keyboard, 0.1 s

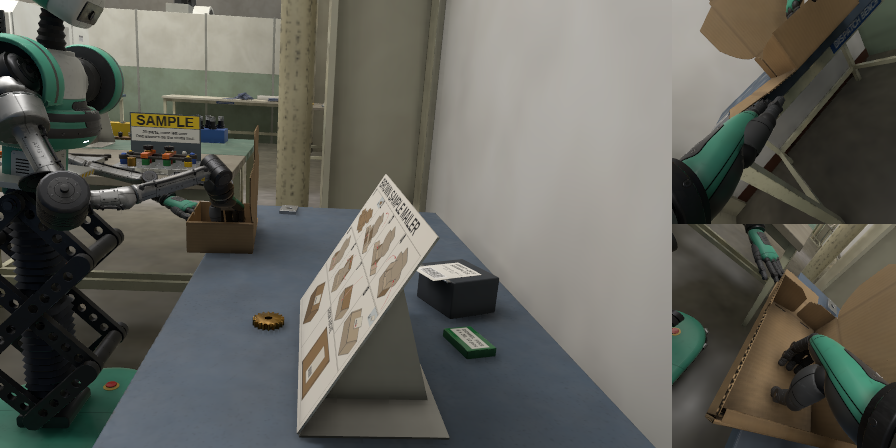R -274 414 1356, 1 100 0, 3 0 100, 34, tips 14 22 124, 21 71 126, 4 72 125, -12 72 122, -27 74 109. L -426 496 1645, 34 93 -13, -86 36 36, 29, tips 56 -104 75, 26 -143 97, 4 -153 102, -17 -145 97, -39 -120 89. Base. Camera 1232, 1 26 97, 100 -6 0

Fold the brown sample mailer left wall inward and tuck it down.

R> z4 L> d4 r11 w6 e4
